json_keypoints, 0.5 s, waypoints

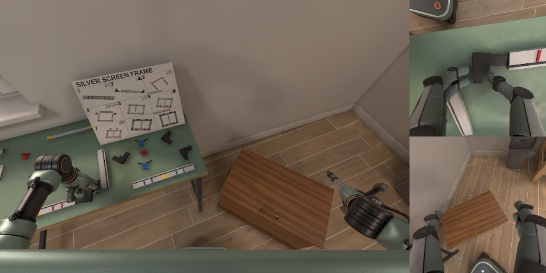R 336 -484 153, 50 -46 -73, -77 -63 -13, 126, tips 0 -75 146, 12 74 147, -12 74 147. L 382 474 18, 0 3 -100, -17 99 3, 30, tips 0 24 146, 12 -23 147, -12 -23 147. Base. Head 0 56. Camera 123 0 801, 56 0 -83, 0 -100 0
{"right": {"points": [276.6, -428.6, 241.2, 392.5, -438.5, 162.5, 280.2, -530.2, 144.2], "thumb": [0.0, -74.9, 145.6], "index": [11.5, 73.6, 146.7], "middle": [-11.5, 73.6, 146.7]}, "left": {"points": [382.6, 469.5, 137.9, 378.1, 498.3, 18.8, 386.5, 448.8, 17.2], "thumb": [0.0, 24.4, 145.5], "index": [11.5, -23.1, 146.6], "middle": [-11.5, -22.7, 146.7]}, "base": [0.0, 0.0, 0.000], "head": [0.002, 0.978]}

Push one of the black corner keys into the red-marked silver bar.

{"right": {"points": [276.6, -429.4, 241.1, 392.5, -439.3, 162.3, 280.2, -530.9, 144.0]}, "left": {"points": [380.8, 468.8, 135.8, 377.5, 493.1, 16.5, 384.5, 452.9, 15.1], "thumb": [0.0, 19.9, 145.5], "index": [11.5, -19.1, 146.3], "middle": [-11.5, -18.3, 146.4]}, "base": [0.0, 0.0, -0.001]}
